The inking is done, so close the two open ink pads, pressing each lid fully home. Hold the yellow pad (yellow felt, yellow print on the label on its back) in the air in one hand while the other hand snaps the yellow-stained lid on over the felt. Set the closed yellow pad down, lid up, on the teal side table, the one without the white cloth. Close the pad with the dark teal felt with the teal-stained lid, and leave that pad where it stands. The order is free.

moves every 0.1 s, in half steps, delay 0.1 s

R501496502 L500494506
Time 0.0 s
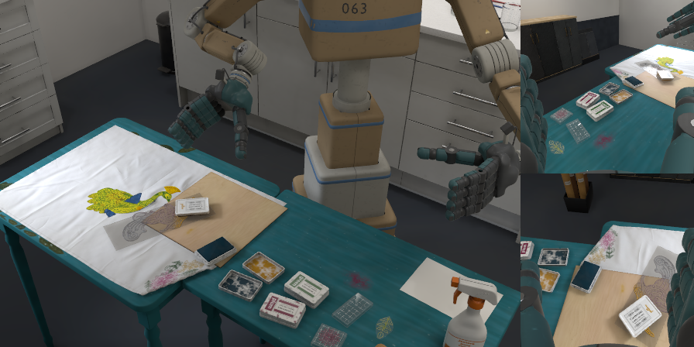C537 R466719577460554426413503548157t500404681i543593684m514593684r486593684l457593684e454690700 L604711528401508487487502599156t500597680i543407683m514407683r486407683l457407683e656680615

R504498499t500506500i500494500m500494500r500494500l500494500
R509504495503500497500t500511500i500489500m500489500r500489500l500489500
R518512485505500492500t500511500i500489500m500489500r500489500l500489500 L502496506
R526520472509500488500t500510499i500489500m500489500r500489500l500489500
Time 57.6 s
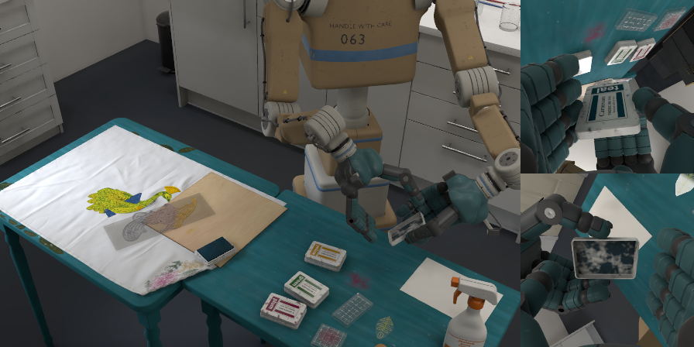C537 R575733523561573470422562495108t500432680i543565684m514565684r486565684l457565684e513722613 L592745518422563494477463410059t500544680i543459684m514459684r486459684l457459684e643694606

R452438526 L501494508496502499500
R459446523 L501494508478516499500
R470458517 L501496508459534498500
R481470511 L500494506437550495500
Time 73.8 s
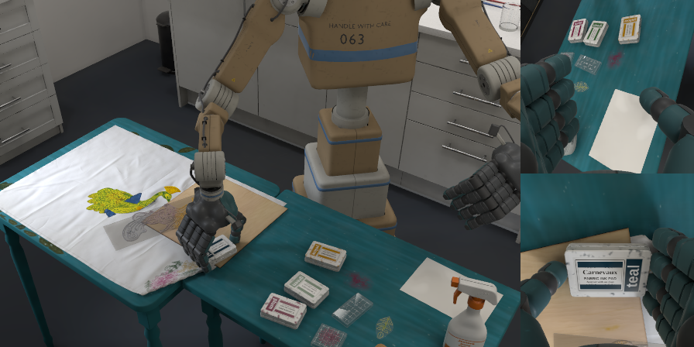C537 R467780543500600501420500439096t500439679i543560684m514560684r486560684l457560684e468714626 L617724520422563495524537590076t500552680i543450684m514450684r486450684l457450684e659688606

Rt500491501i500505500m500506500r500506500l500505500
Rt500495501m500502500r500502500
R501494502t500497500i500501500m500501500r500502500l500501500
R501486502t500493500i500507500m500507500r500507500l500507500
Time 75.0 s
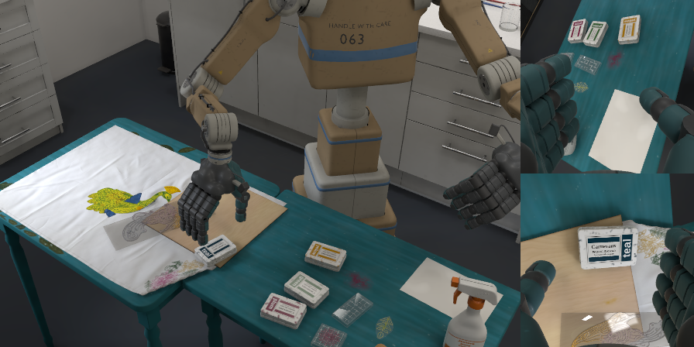C537 R469761548491597478421480442124t500424681i543574684m514574684r486574684l457574684e456712640 L617724520422563496525537590076t500552680i543450684m514450684r486450684l457450684e659688606

R510452528470500511500
R509460526476500509500
R509466520481500507500
R505476513487500505500
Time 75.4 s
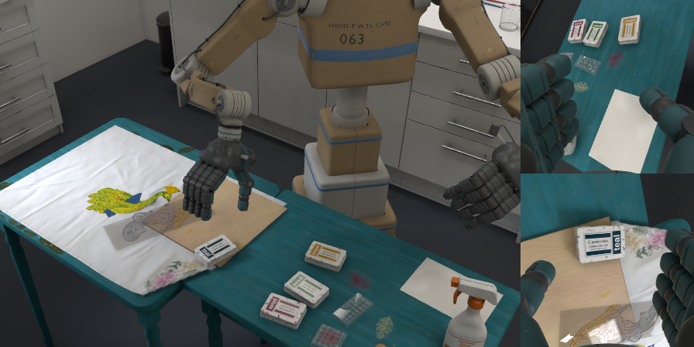C537 R471751553484590458424462448124t500424681i543574684m514574684r486574684l457574684e448709653 L617724520422563496524537590076t500552680i543450684m514450684r486450684l457450684e659688606

R503484509492500501500
R502492506496500499500
R501494504
hold
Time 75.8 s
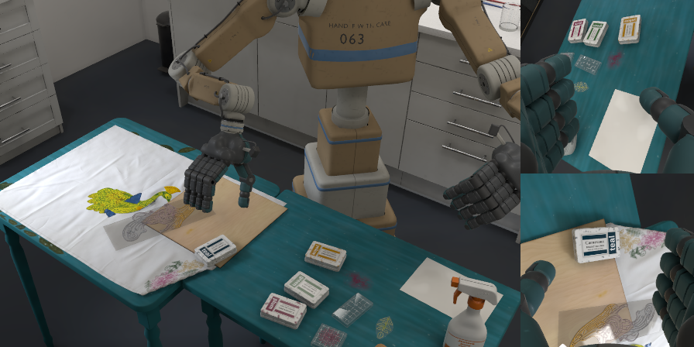C537 R472749554483587453424458450124t500424681i543574684m514574684r486574684l457574684e446707658 L617724520422563495524537590076t500552680i543450684m514450684r486450684l457450684e659688606

hold
hold
hold
hold
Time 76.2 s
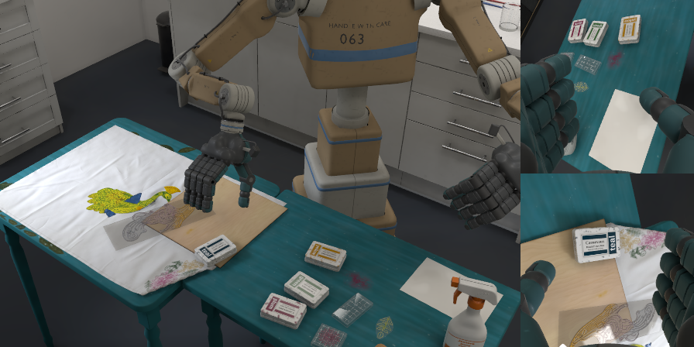C537 R472749554483587453424458450124t500424681i543574684m514574684r486574684l457574684e446707658 L617724520422563495524537590076t500552680i543450684m514450684r486450684l457450684e659688606

hold
hold
hold
hold
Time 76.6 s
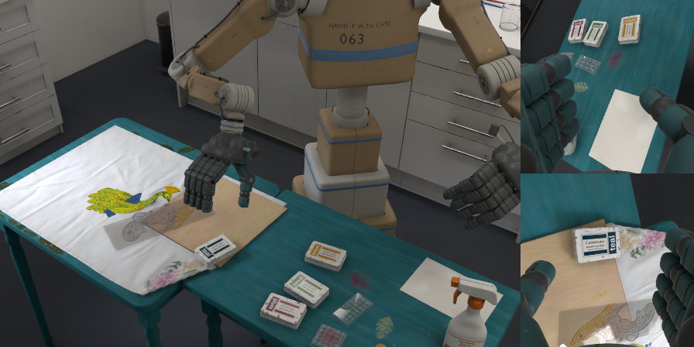C537 R472749554483587453424458450124t500424681i543574684m514574684r486574684l457574684e446707658 L617724520422563495524537590076t500552680i543450684m514450684r486450684l457450684e659688606

done
